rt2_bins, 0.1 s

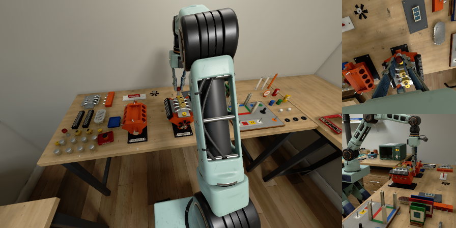R 594 -10 994, -1 0 -100, 0 -100 0, 22. Base. Camera 0 123 1393, 70 -11 -71, -15 -99 0

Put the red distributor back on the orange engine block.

0 128 128 126 128 128 128 219 128 128 128
